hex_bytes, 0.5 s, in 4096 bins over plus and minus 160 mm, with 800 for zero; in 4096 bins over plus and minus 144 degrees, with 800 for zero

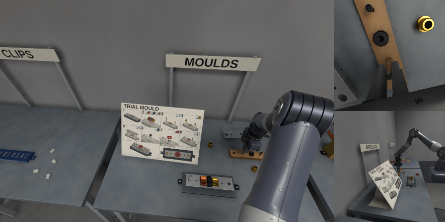R 417 733 466, 0 100 0, -10 0 -99, 11. Base. Camera 796, 0 69 72, 100 0 0

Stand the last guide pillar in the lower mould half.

7B987B63A800800800FFF800800800
